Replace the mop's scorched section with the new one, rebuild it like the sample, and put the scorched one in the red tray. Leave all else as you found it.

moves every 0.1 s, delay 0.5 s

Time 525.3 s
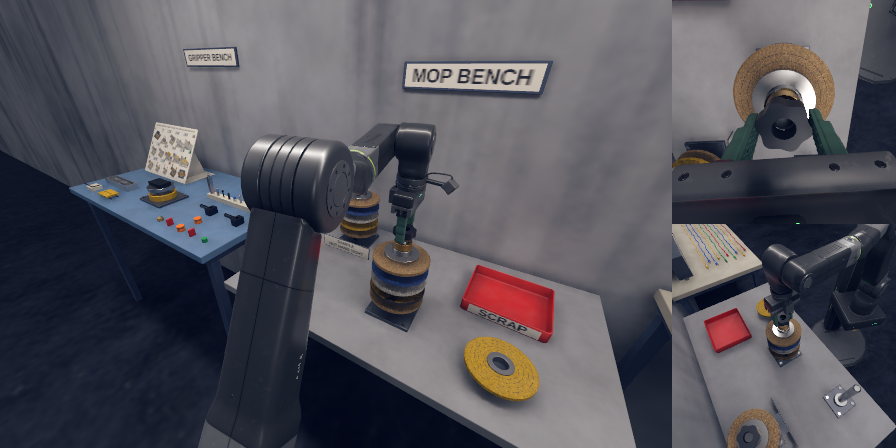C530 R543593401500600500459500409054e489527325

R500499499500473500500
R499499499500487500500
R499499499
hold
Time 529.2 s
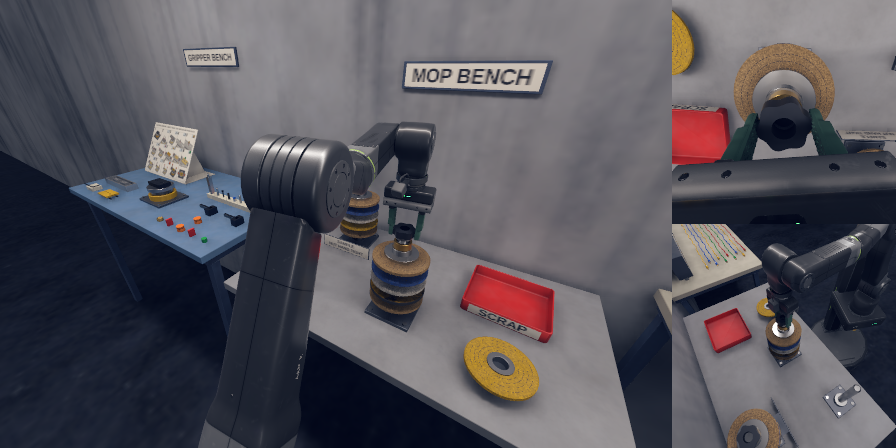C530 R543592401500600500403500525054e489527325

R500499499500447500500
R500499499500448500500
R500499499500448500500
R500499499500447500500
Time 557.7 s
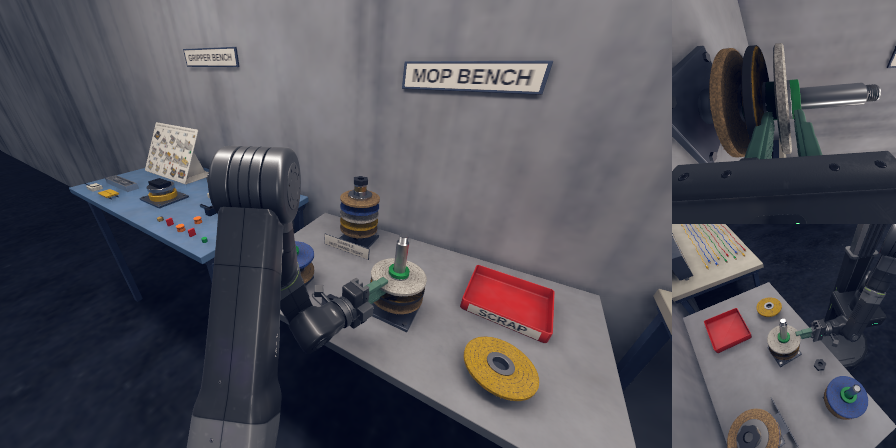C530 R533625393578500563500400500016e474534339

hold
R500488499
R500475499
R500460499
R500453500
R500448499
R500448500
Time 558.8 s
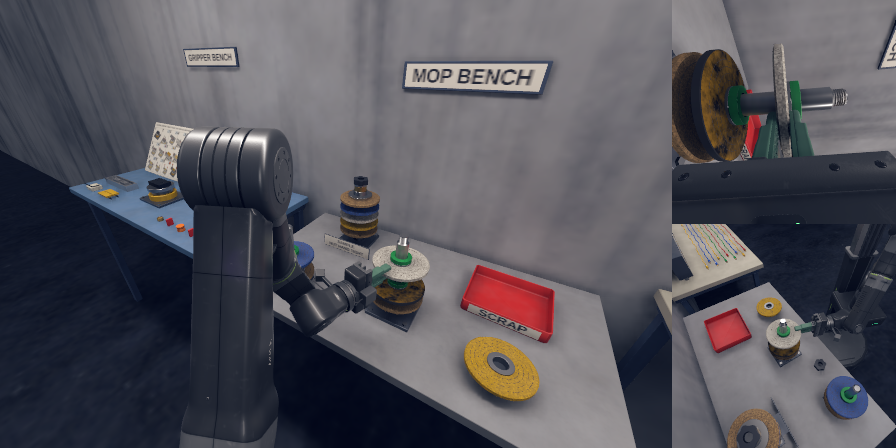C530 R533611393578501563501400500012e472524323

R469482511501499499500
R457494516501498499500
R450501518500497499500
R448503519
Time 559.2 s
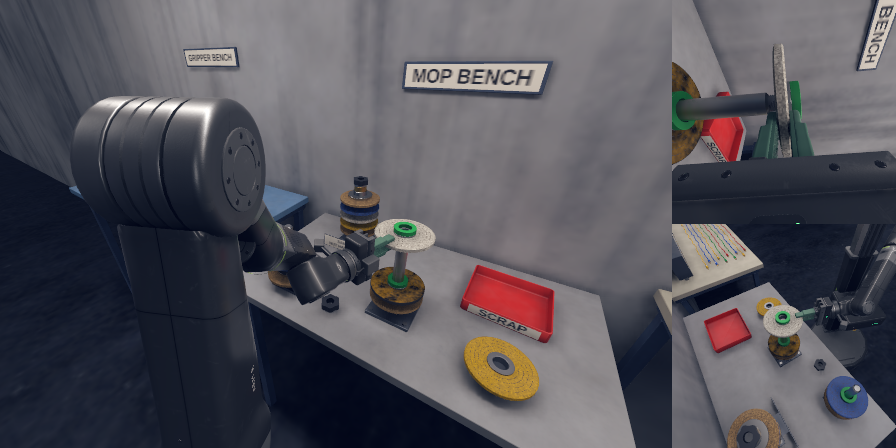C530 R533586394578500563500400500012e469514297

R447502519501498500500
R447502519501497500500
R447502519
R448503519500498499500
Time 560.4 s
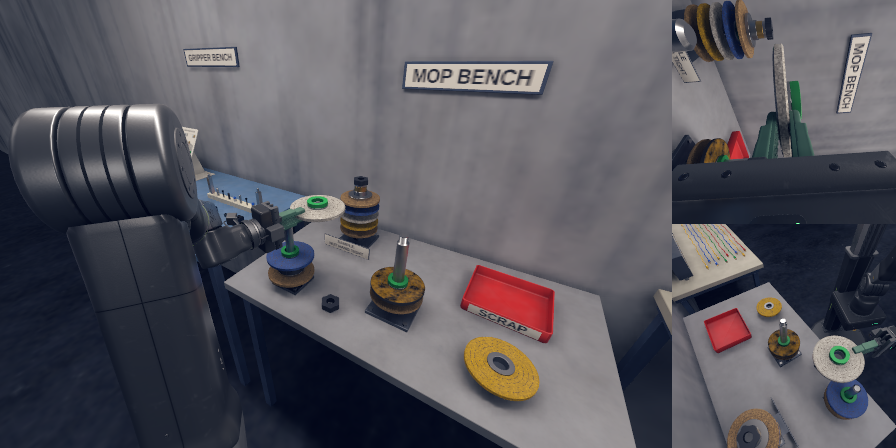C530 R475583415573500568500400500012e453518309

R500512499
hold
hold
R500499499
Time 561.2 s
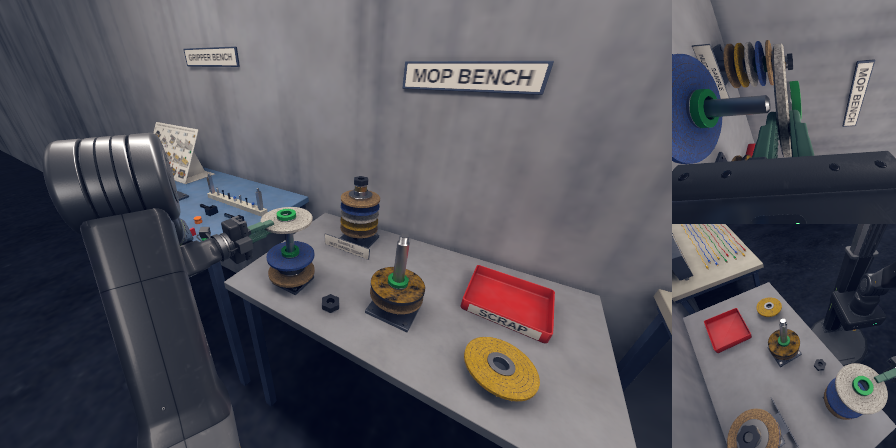C530 R455597422571500571500400500012e440527323

hold
R501498499
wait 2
R500506499
R499513498
R499518498
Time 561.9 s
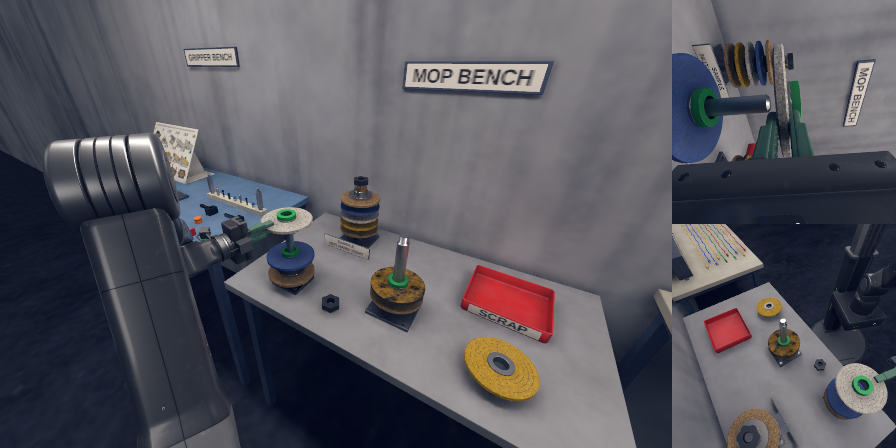C530 R455597422571500571500400500012e440527323

R499520498
R500526499
R500531499
R500531499
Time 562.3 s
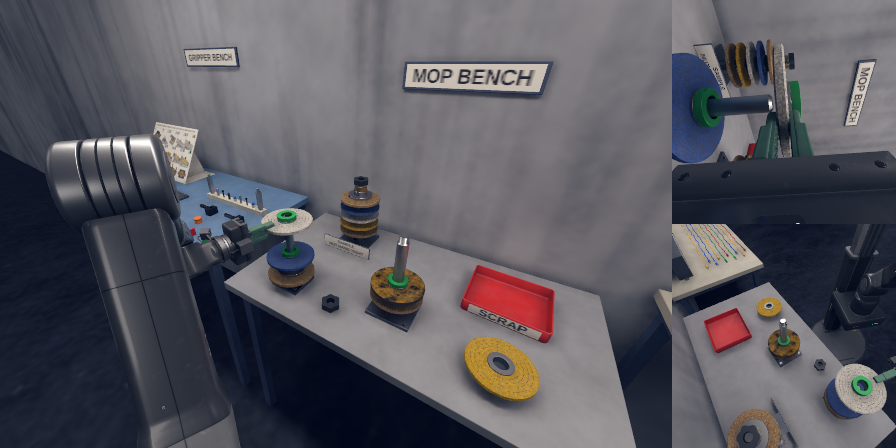C530 R455599422571500571500400500012e440527324

R500526499
R500517499
R500509499500500500510
R500505499
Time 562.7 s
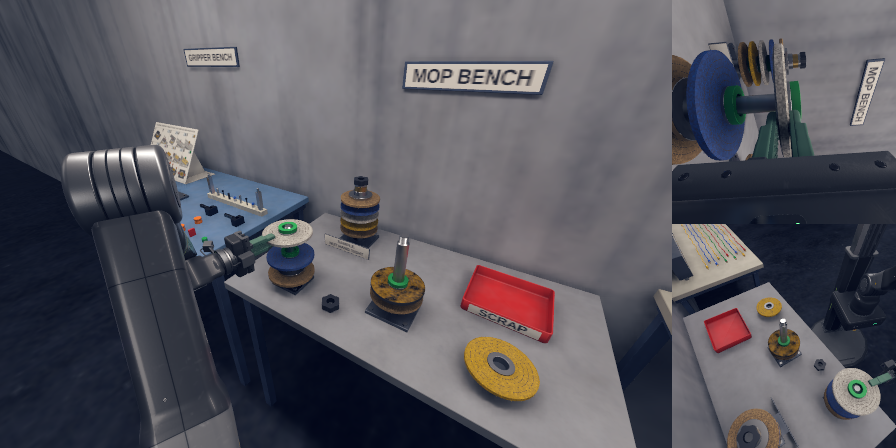C530 R455610422571500571500400500012e437532330

R500503499
hold
hold
hold
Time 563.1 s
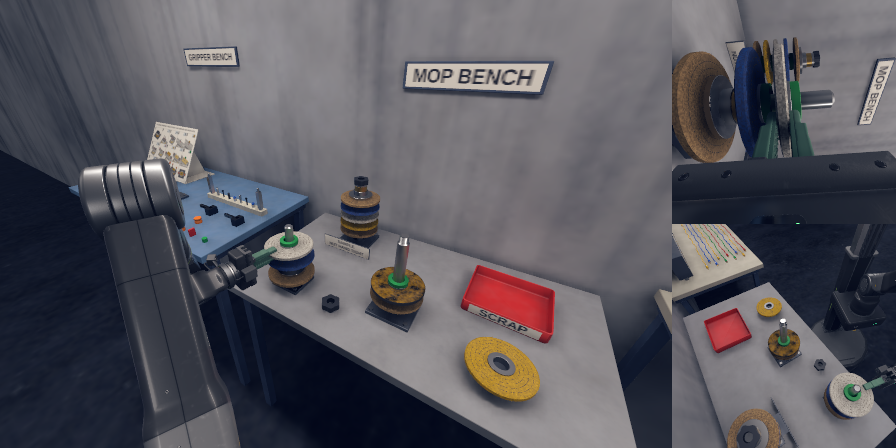C530 R455620422571500571500400500012e433538337

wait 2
R491499489
R482499479500500500540
R482499474498500500540
R490500476494501499540
R512499481486502496540
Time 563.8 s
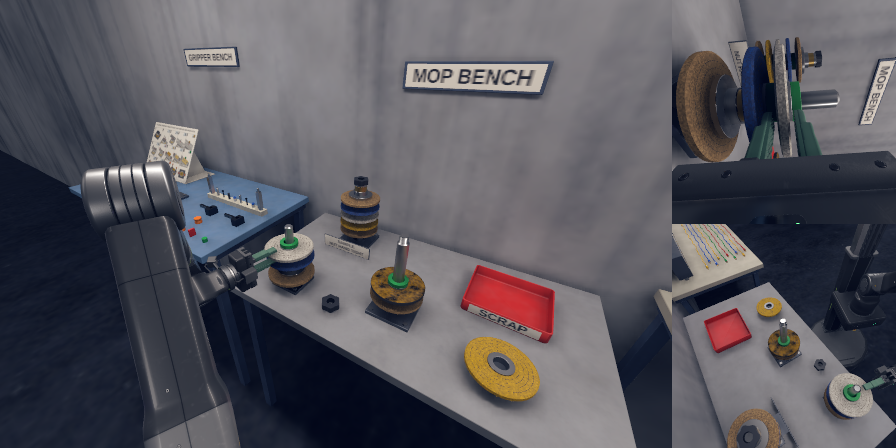C530 R455621422571500571500400500022e432539338

R533499487479502494540
R548499491474503494500
R553499492472503493500
R554499492471503493500
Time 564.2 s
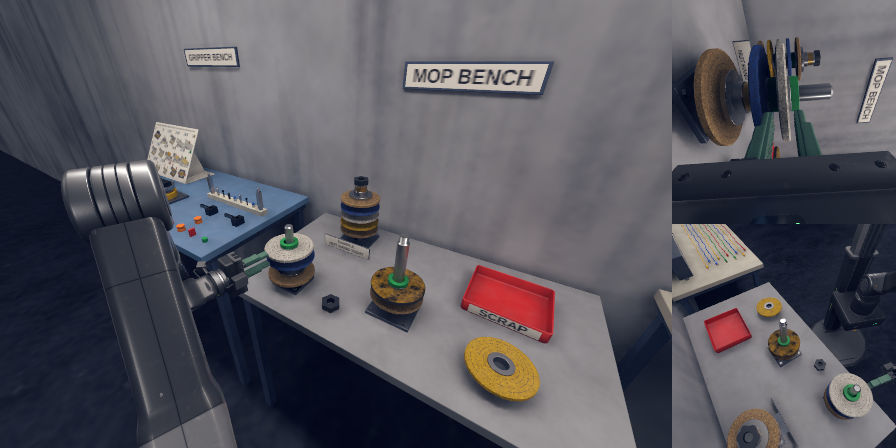C530 R449621414571502571499400503025e429537333

R554499491471503493500
R554498491471503493500
R554497490472503493500
R554497490472503493500
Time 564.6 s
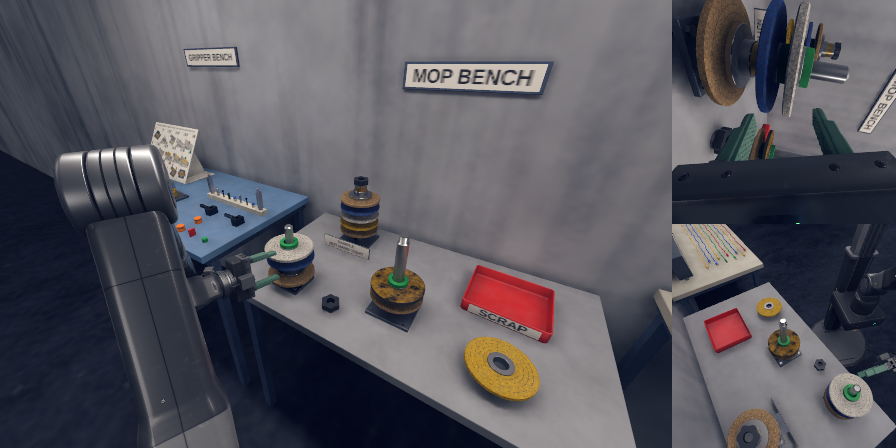C530 R460621409574515566492405530063e438530328

R554497490471503492500
R554497490471503492500
R554497490471503493500
R554498491473503493500
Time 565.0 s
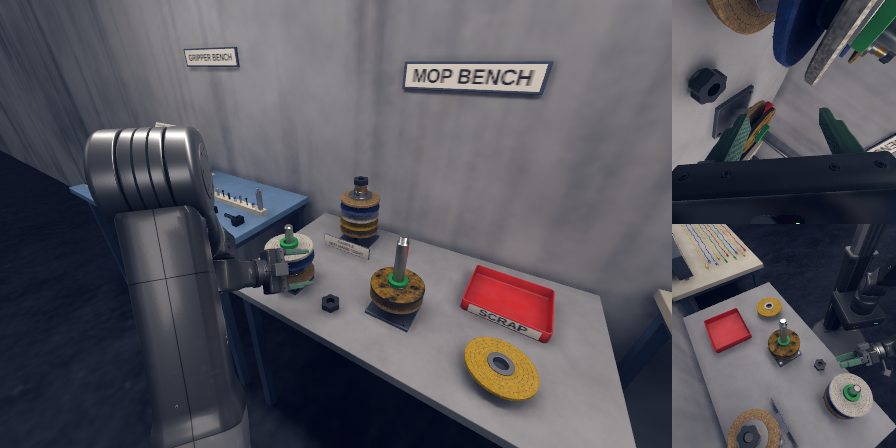C530 R484621406579533552485428568076e453524323

R551500493477502494500
R540504497486501496500
R528506499494501498500
R514504500
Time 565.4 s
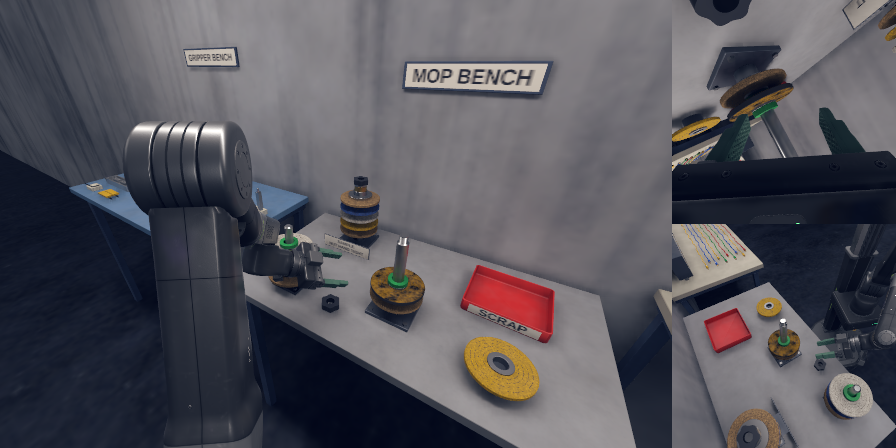C530 R508620402585542532482465592076e464523323

hold
R500499499
hold
R501500499
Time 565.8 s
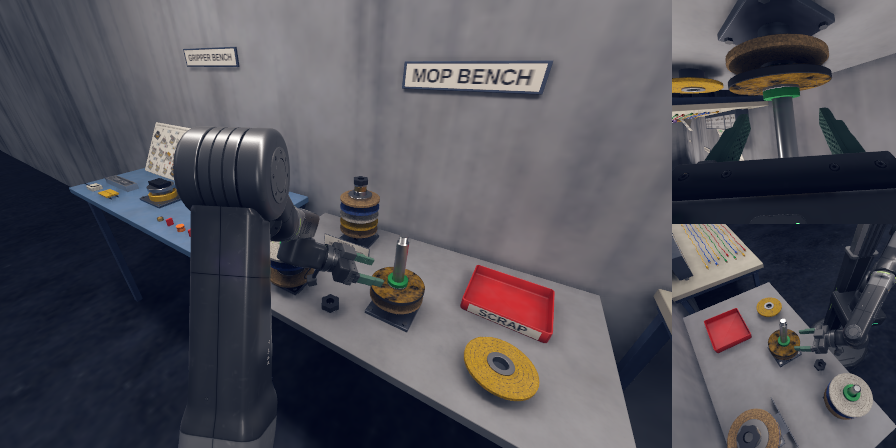C530 R531621399589543515484499599076e474526328

R506503500
R514506501
R520508503
R521509503
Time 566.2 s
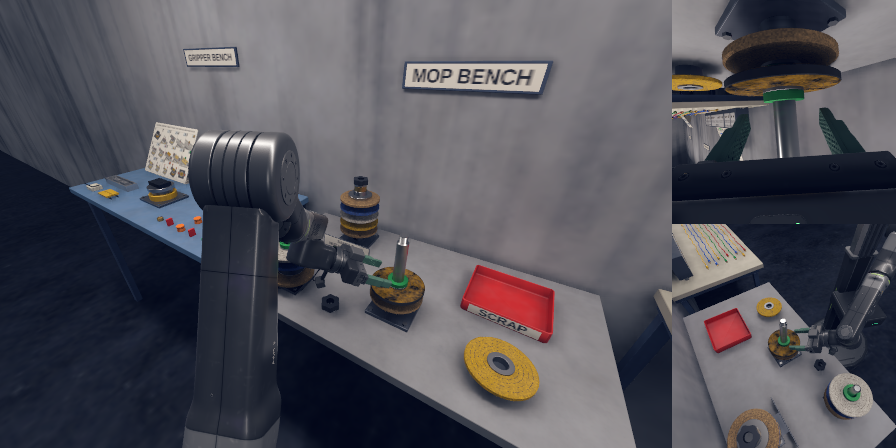C530 R533622399589542514485500599076e474526328

R517508501
R513505501500500500460
R507503500500500500460
R503501500500500500460
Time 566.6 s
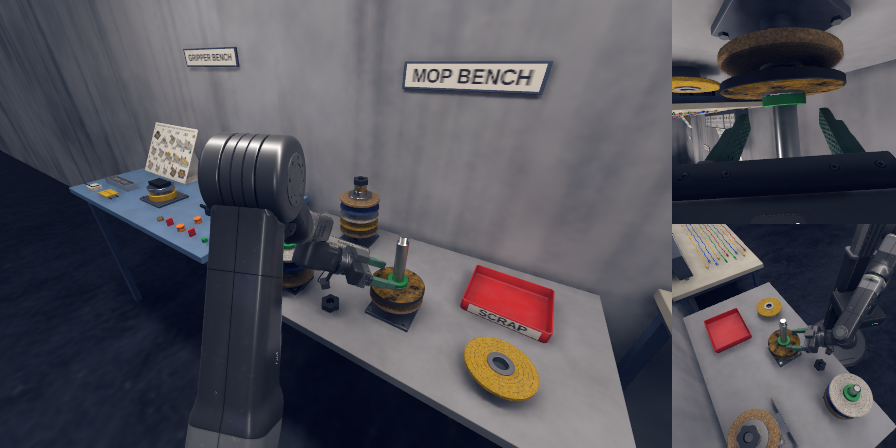C530 R539625400590542514485500599076e477528331

R501500499
R500499499500500500460
R500499499500500500490
R500500499500500500490
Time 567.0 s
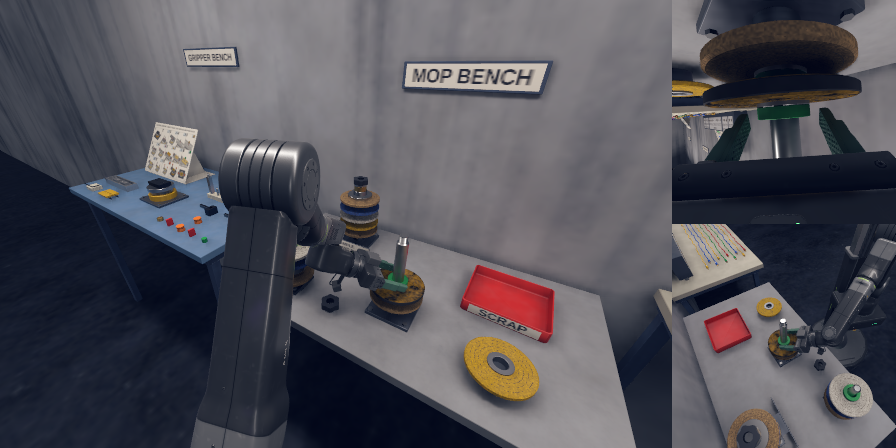C530 R544627401589542514485500599076e480530333

R500500499500500500490
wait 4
R500488499
R500474499
R500459499
R500451499
R500446499
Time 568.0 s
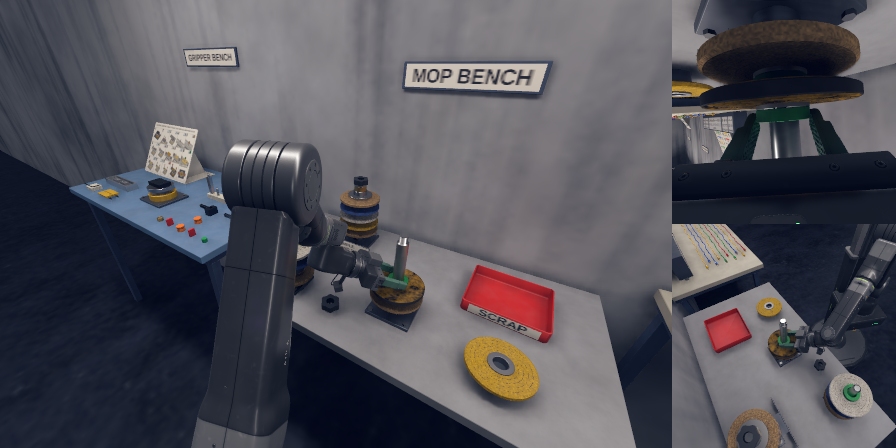C530 R545628401589542514485500599055e481530333

R500445499
R500445499
R501448497
R507459491
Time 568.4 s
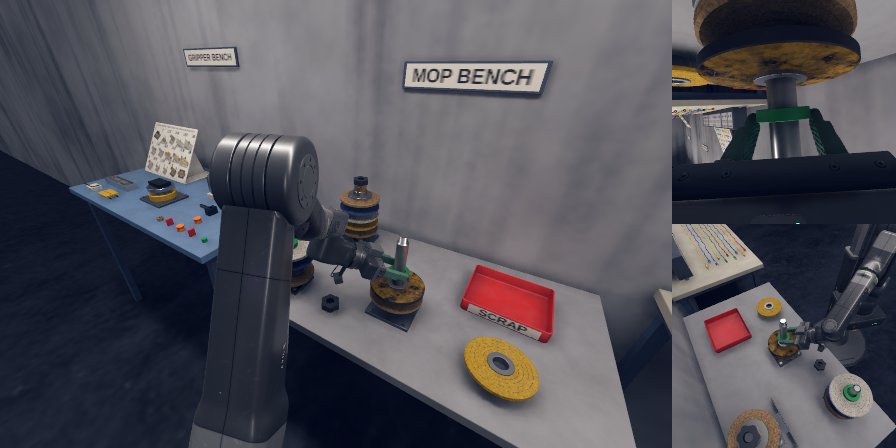C530 R545618401589543514485500599055e479526327

R515473483
R524491473
R531504465
R534513463
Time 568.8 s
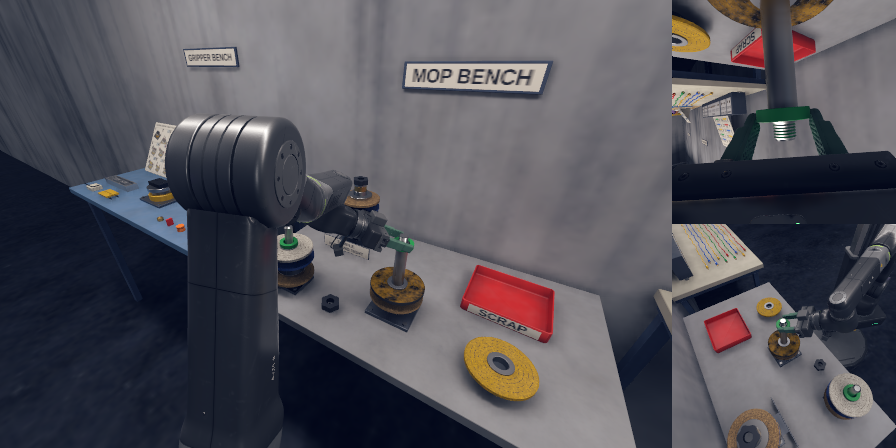C530 R545592401589543514485500599055e476519312

R533518463
R531524464
R530528466
R529531467
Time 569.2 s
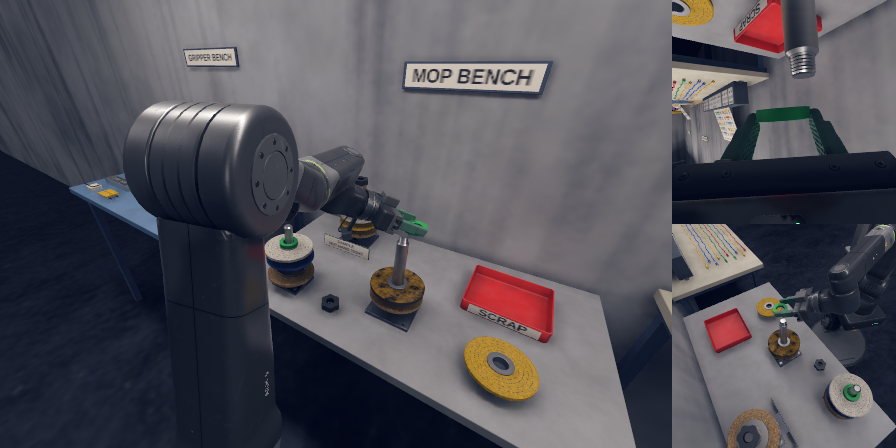C530 R551583395589543514485500599055e476516304

R528532468
R528532468
R528533468
R528533468
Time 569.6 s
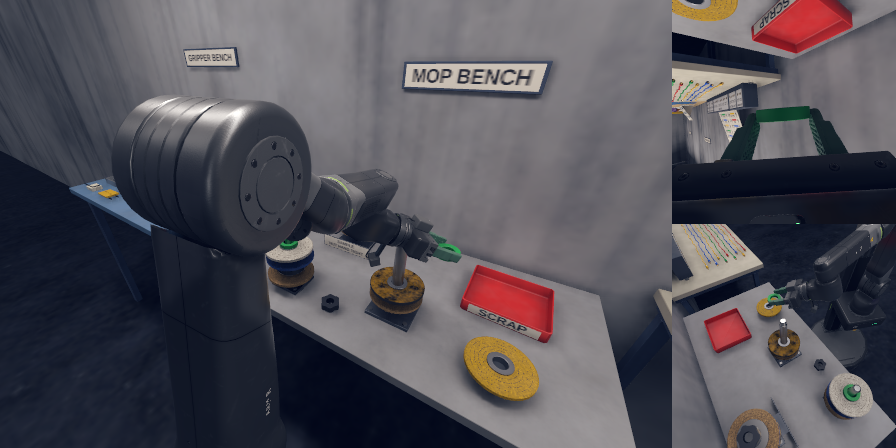C530 R566591379589543514485500599055e479515299

R527533469
R523536473
R518539479
R511535488500500499500
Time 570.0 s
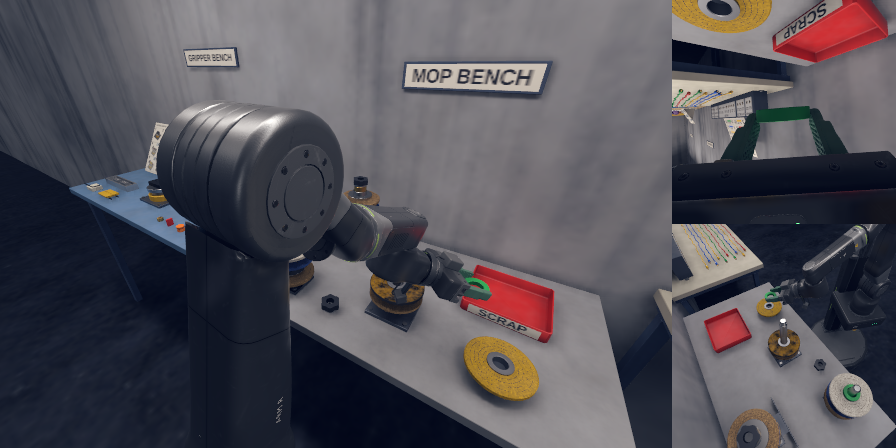C530 R579605365589542514484500599055e485516300

R504527494
R499514498
hold
hold
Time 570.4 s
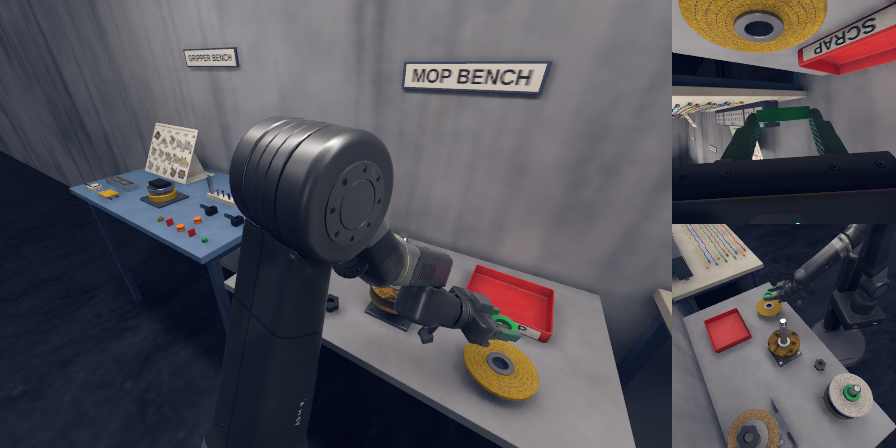C530 R591620352589543514484500599055e496520305

hold
hold
hold
hold
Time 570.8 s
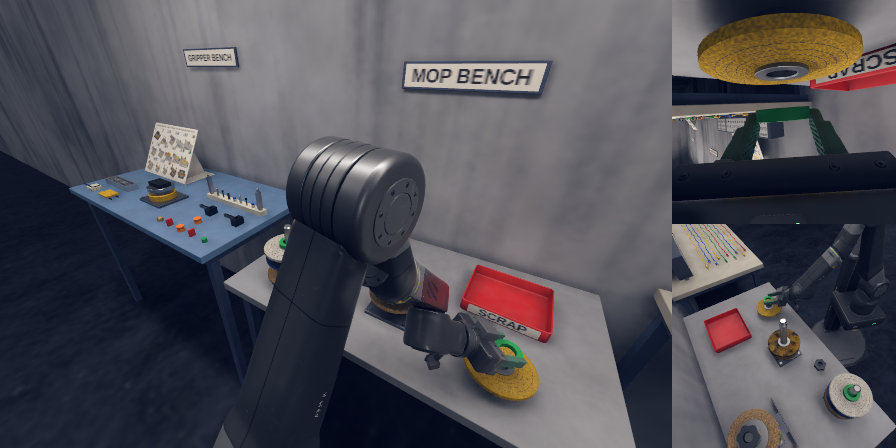C530 R594632348590542514484500599055e504526312

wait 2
R498511501
R498521501
R499520501
R499512500500500500516
R498507499
R499504499
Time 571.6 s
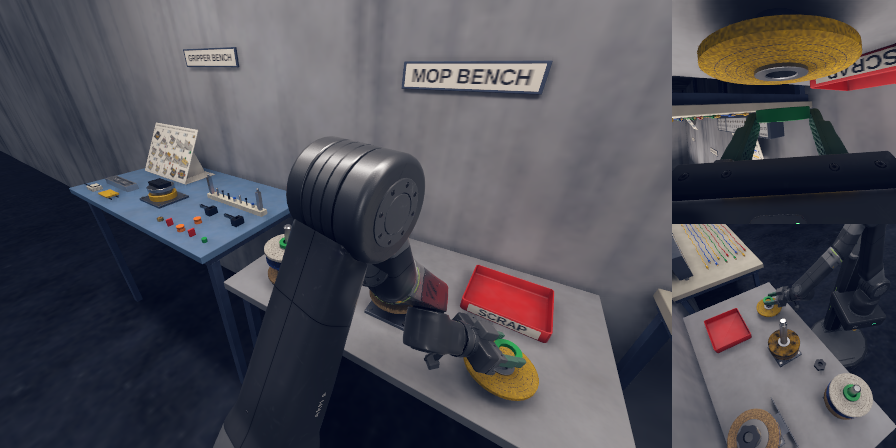C530 R594632349590542514484500599055e505526313

hold
hold
hold
hold
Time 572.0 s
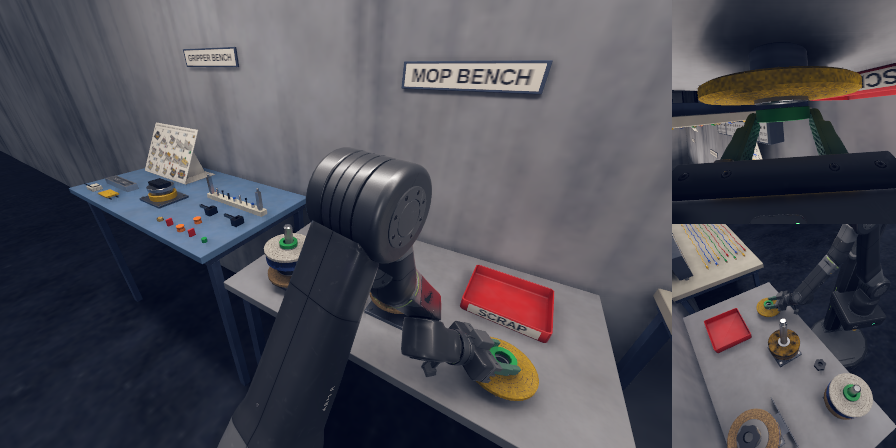C530 R594640349590542514484500599055e508530318

hold
hold
R488492498
R475485496
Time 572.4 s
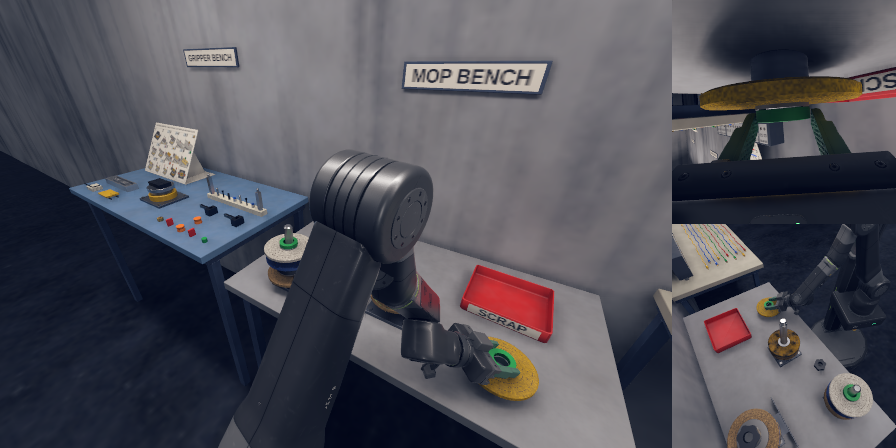C530 R594641349589542514484500599071e508530318

R464478496502500500500
R457478498505500501460
R453485508514499503460
R453494519524499505460
R454500526530499506500
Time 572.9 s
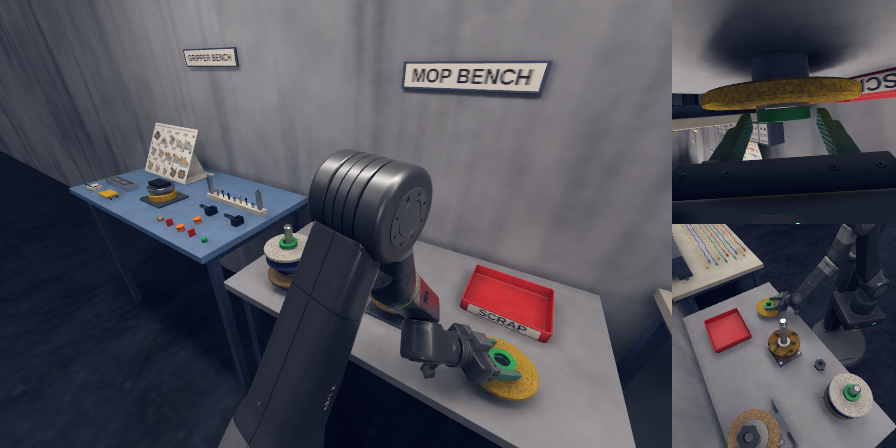C530 R592640349589542514484500599071e507529317

R455502528533498507461
R456502529534498507500
R456501528535498507500
R455501528535498507500
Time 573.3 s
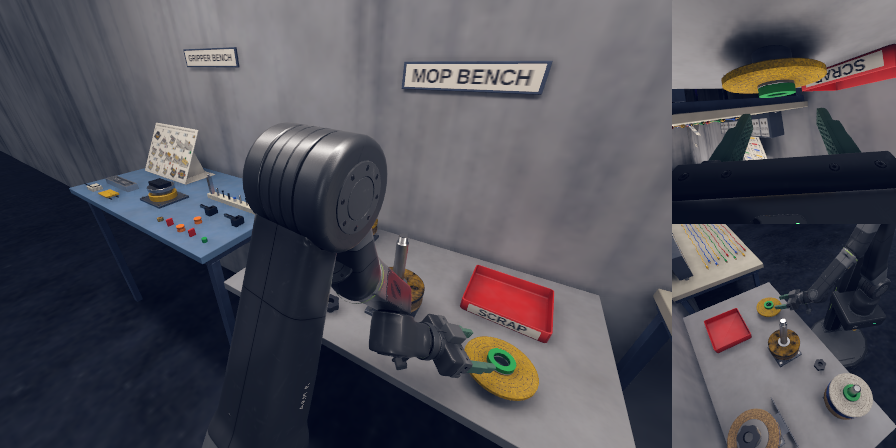C530 R572631350588542521484484597070e491521310

R455501528534498507500
R456501527534499507500
R457501526534499506500
R460500525532498506500
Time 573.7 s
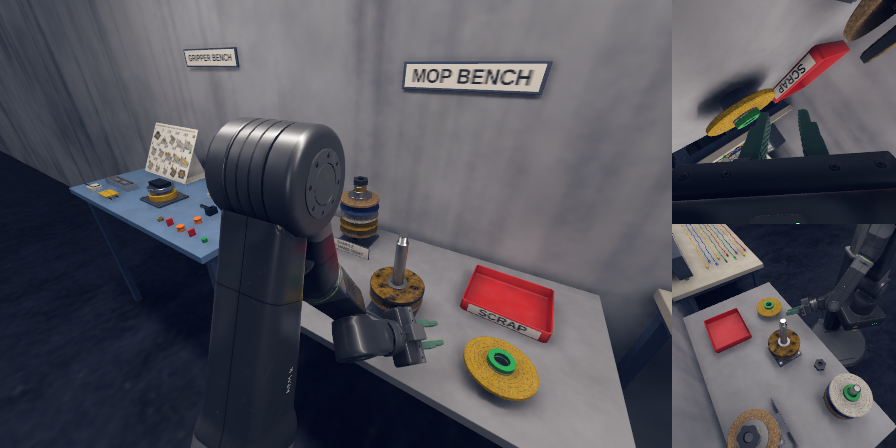C530 R555632361584537540486444581031e485521315

R467500523528498505500
R485500520520499504500
R501500518511500502500
R505499510
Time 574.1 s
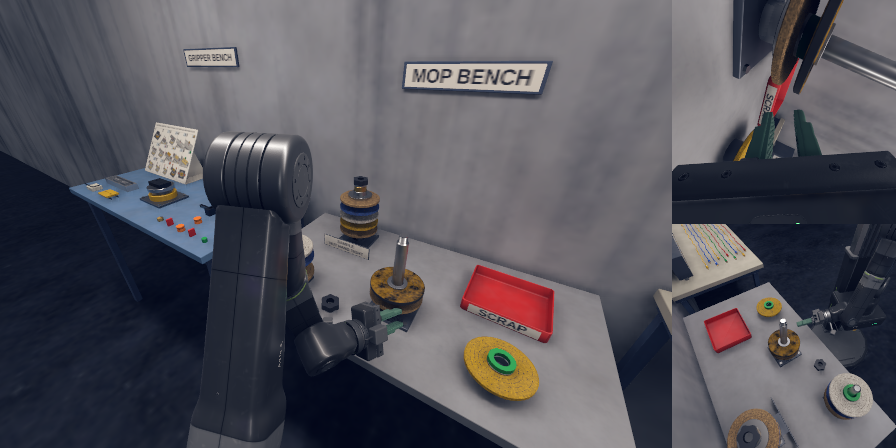C530 R536633373580520557492410543021e477528331

R502499502501500500500
hold
hold
hold
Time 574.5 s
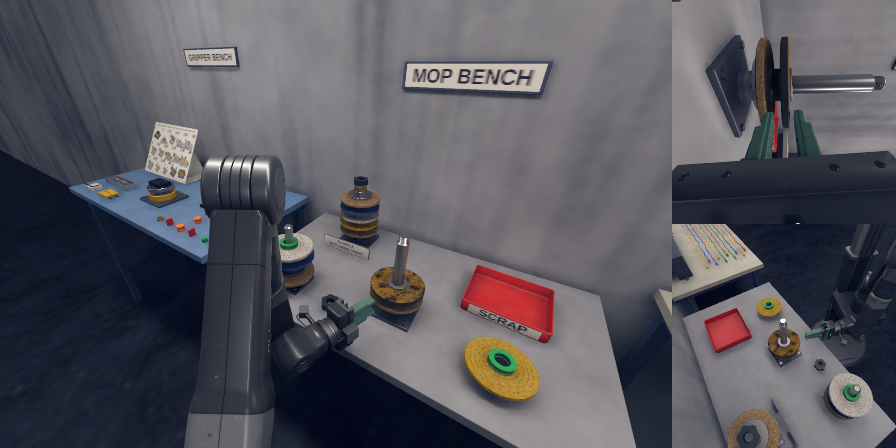C530 R523633383578502563500400504021e468539346

hold
hold
R500499498
hold
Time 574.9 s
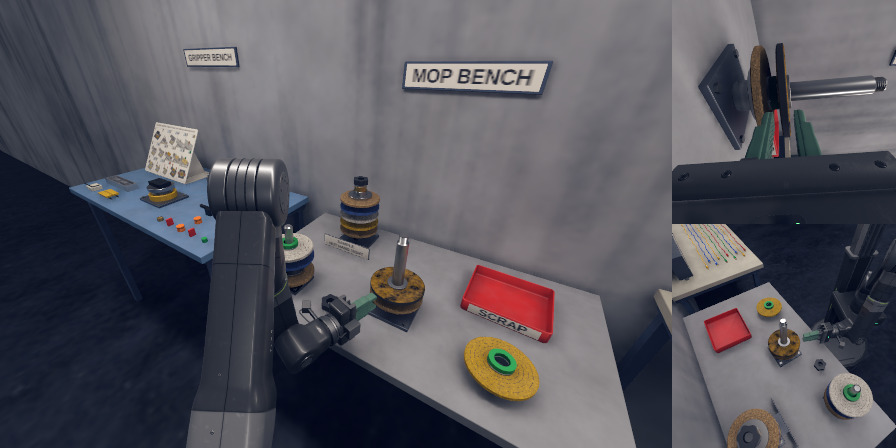C530 R524633386578500563500400500021e468540347

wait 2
R508499506
R517499514
R520500515
R517500513500499500479
R510499508
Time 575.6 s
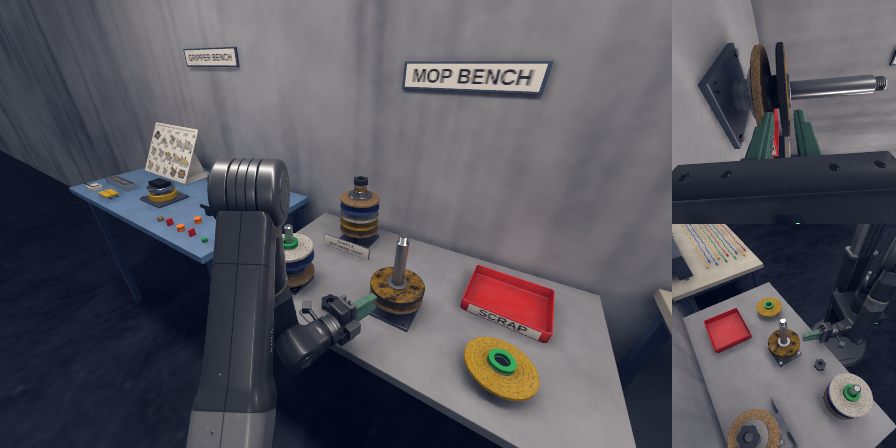C530 R525633386578500563500400500021e468540347

R504499503500500500500
hold
hold
hold
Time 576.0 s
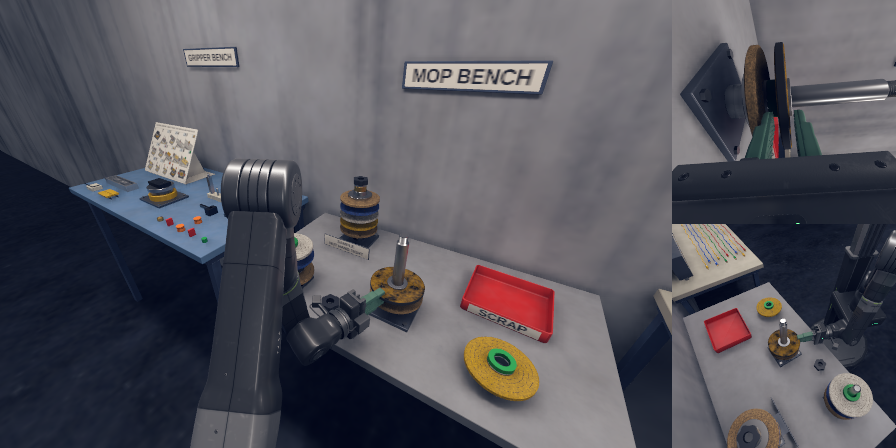C530 R531633392578500563500400500021e473540347

hold
hold
R499487499
R499472499
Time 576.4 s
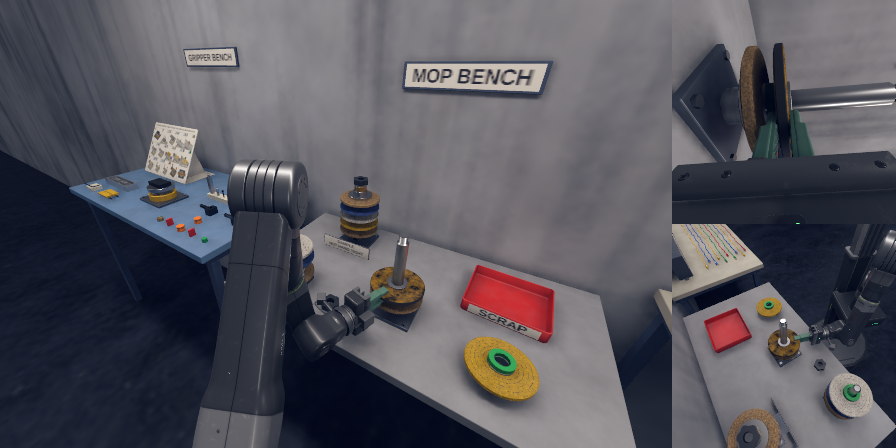C530 R533633393578500563500400500012e475540347

R500457498
R500448499501500499500
R500443499
R500442499
R499442499
R501444499
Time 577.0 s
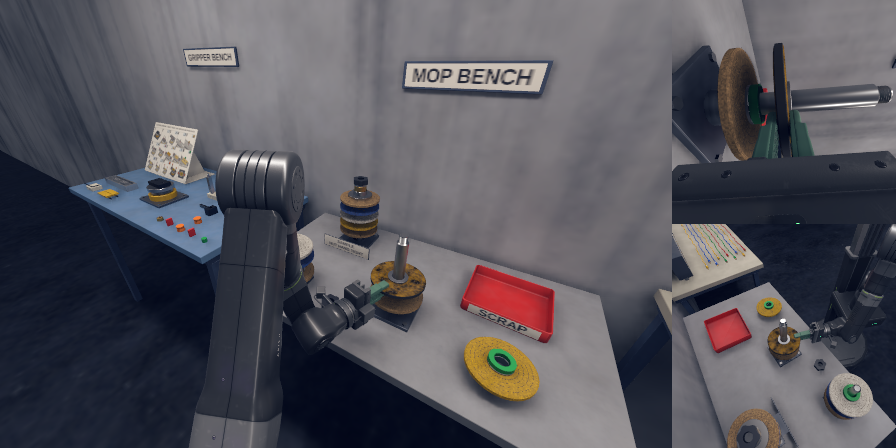C530 R533626393578501563501400501012e474535341

R508451499500501501500
R518461498500503502500
R534478498499506504500
R549493497497509506500
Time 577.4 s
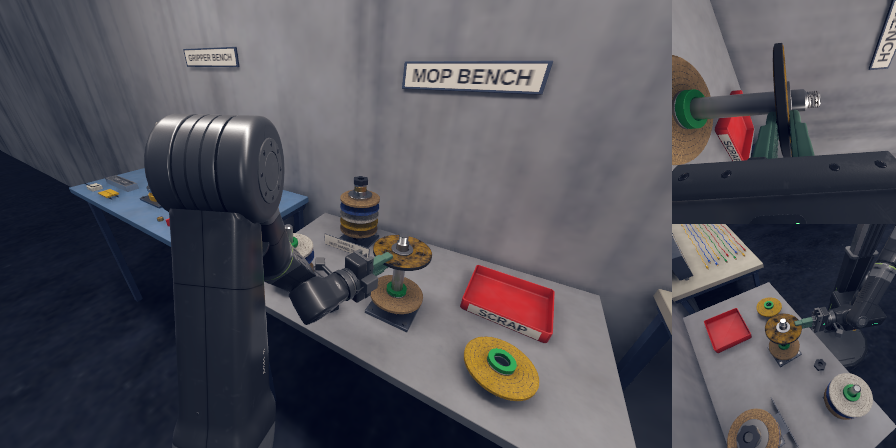C530 R533601393578500563500400500012e472521317

R556501497497510508500
R556503496497510508500
R556504496497510508500
R555505497497510508500
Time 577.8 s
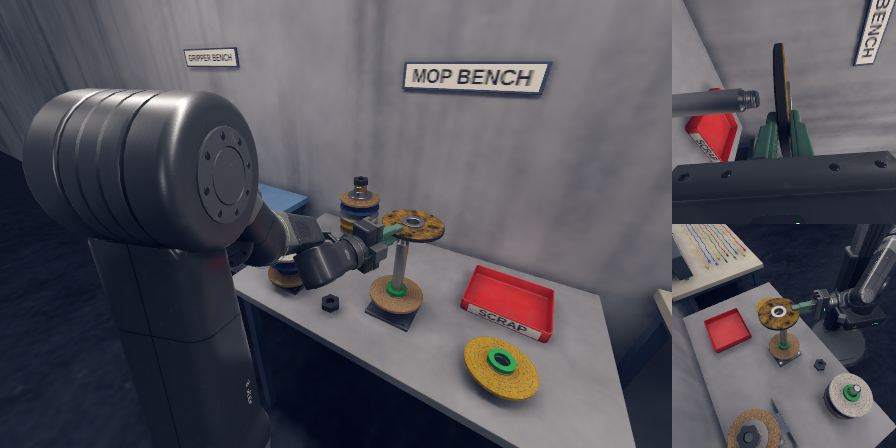C530 R539583393580503560503400501012e470514296

R553511499497510507500
R551518502497509506500
R547526505497507506500
R543531508498506505500
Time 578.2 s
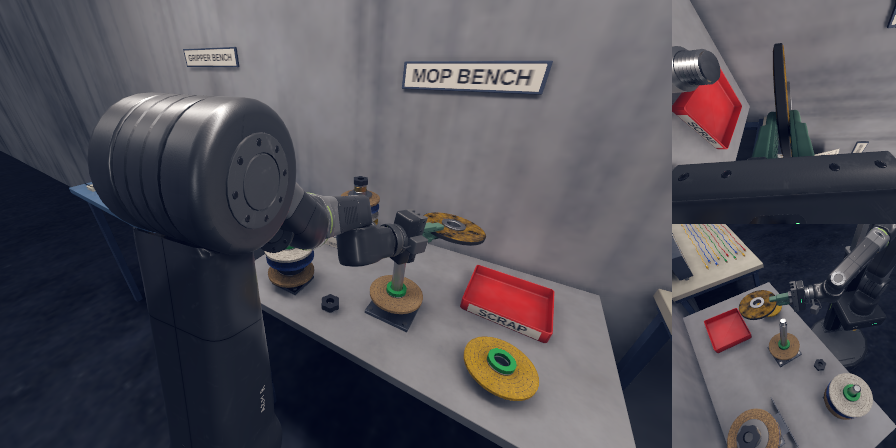C530 R567583392587517546517402505012e478515300

R540535509498506504500
R538538510498506504500
R537539511498505504500
R537538511498505504500
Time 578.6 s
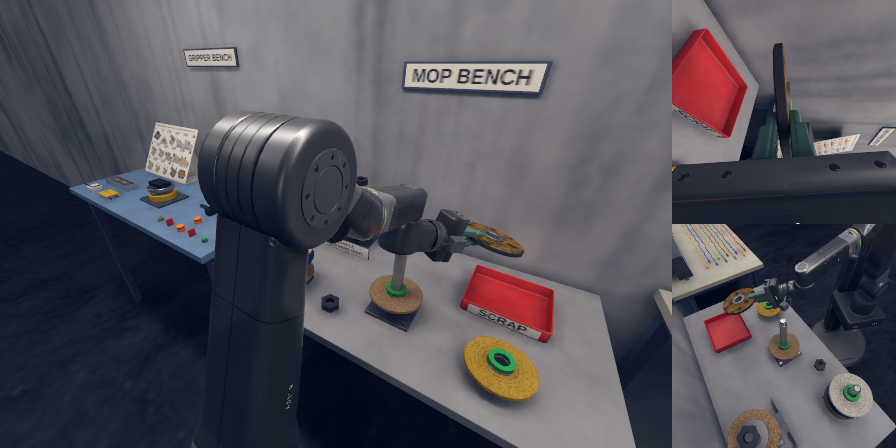C530 R589591393590529533529404507012e491521310

R537538511499505504500
R535537510499505503500
R528530508499504503500
R520521506499503502500
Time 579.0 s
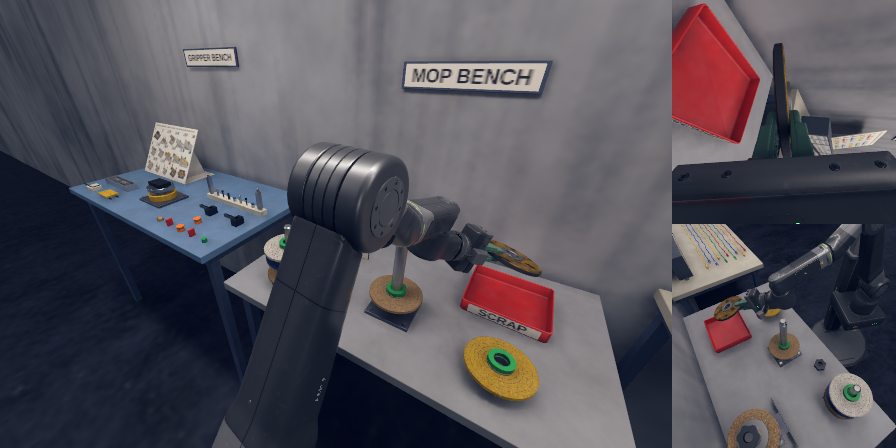C530 R605606397590536524535407507012e502529319

R510510503
R502503501500501500500
hold
hold
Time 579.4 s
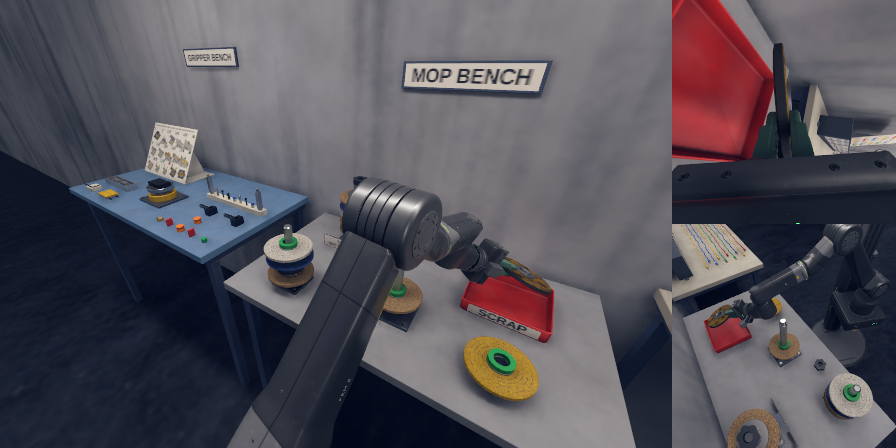C530 R622624401589543516542410506012e519546331

hold
hold
hold
R499498500
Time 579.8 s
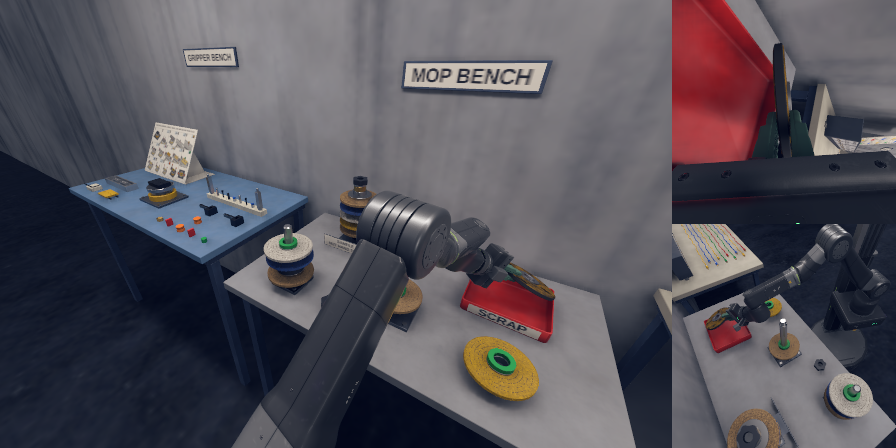C530 R625627402589544514544410506012e522549333

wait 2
R499499500
hold
R499504500
R499512499
R499521499
R499526499
R499523499
R499515499
R499508499499500500534
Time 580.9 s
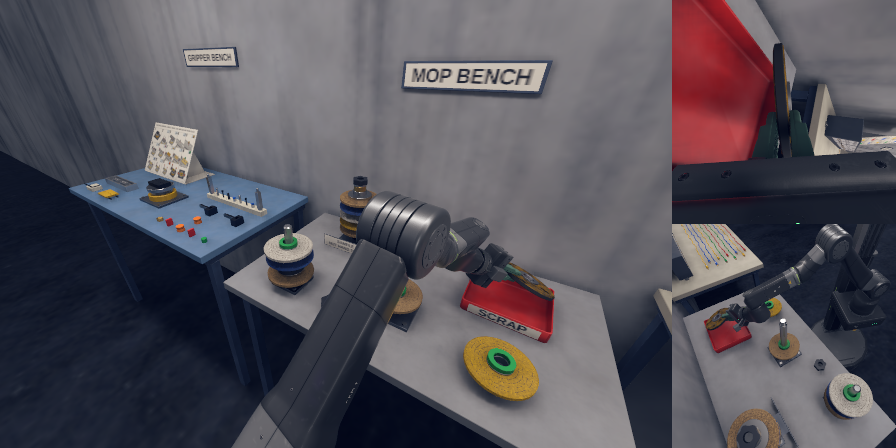C530 R625627403589544514544410506012e522549334

R499504499
R498502499500500501500
R497503499500500503500
R495505499499500505500
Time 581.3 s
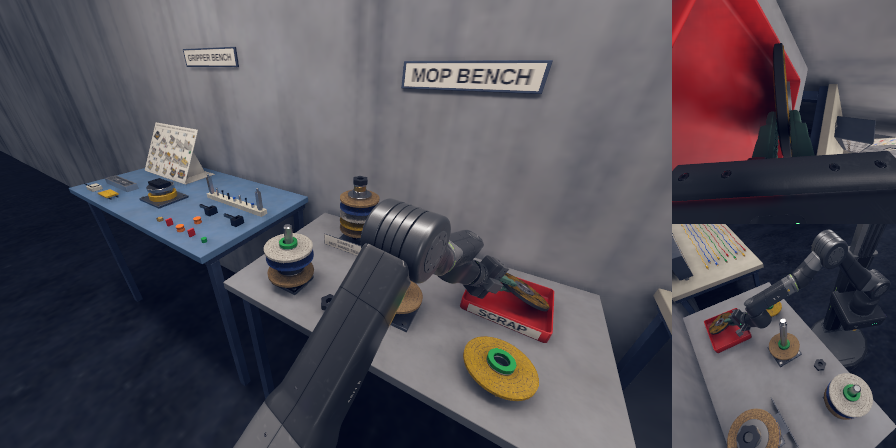C530 R625638402589544514543410506012e525555337

R495503499499500505500
R493504499499500506500
R492507498499500508500
R491507498499500507500
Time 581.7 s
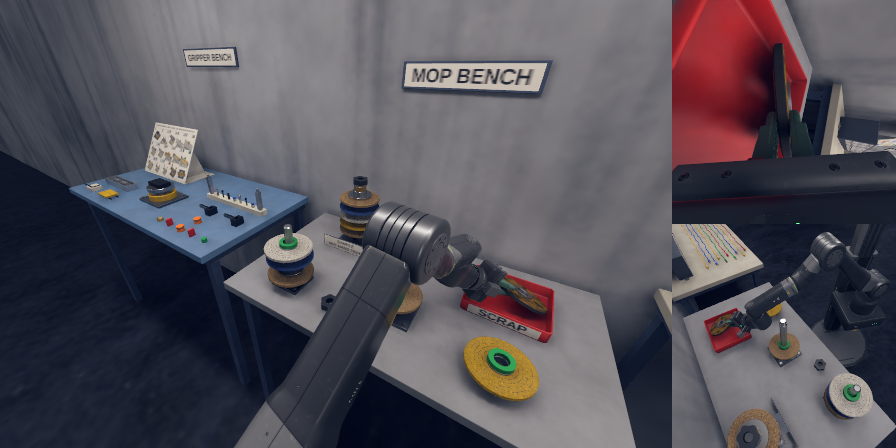C530 R625640403588545514544411507022e525555337

R489505498500500505500
R486500498500500504500
R484493497
R487492497
